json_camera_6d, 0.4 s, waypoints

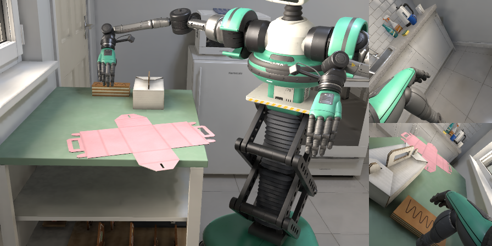R -320 -187 1689, -4 94 35, 12 35 -93, 94, tips 15 -8 124, 21 100 125, 4 102 125, -12 102 122, -28 101 104. L 346 50 1035, -3 93 36, 41 -31 86, 96, tips 15 13 123, 21 -106 124, 4 -106 125, -13 -107 122, -28 -104 102. Base. Camera 506, 4 -93 -36
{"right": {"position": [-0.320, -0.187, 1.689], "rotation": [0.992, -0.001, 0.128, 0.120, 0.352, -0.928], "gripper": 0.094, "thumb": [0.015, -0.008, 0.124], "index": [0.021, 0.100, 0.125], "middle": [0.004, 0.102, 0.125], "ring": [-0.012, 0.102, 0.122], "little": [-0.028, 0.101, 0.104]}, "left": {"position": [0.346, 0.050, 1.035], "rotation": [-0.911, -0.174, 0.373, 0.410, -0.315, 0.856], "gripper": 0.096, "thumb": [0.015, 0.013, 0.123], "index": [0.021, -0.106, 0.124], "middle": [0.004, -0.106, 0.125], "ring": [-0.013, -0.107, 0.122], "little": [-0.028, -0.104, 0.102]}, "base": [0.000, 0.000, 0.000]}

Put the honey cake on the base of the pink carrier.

{"right": {"position": [-0.322, -0.145, 1.705], "rotation": [0.992, 0.001, 0.128, 0.119, 0.352, -0.928], "gripper": 0.081, "thumb": [0.015, -0.001, 0.124], "index": [0.021, 0.095, 0.126], "middle": [0.004, 0.096, 0.125], "ring": [-0.012, 0.095, 0.122], "little": [-0.028, 0.096, 0.107]}, "left": {"position": [0.346, 0.050, 1.035], "rotation": [-0.911, -0.174, 0.373, 0.410, -0.315, 0.856], "gripper": 0.096, "thumb": [0.015, 0.012, 0.123], "index": [0.021, -0.106, 0.124], "middle": [0.004, -0.106, 0.125], "ring": [-0.013, -0.107, 0.122], "little": [-0.028, -0.104, 0.102]}, "base": [0.000, 0.000, 0.000]}
